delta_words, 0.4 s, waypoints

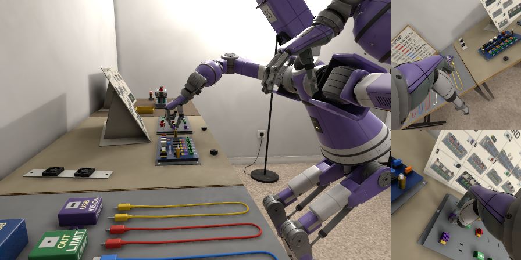R -94 284 1128, 0 100 0, -99 0 -11, 2, tips 15 34 124, 16 57 125, 6 44 72, -10 40 63. L 223 58 601, 0 100 0, 99 0 10, 96, tips 15 12 123, 21 -106 124, 4 -106 125, -13 -107 122. Base. Camera 317, 0 26 96, 100 -1 0

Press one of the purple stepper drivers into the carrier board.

R right 1 up 48 near 13 close 2t501512496i502488496m500500496r500500495 L right 0t500500500m500500500 B500500500
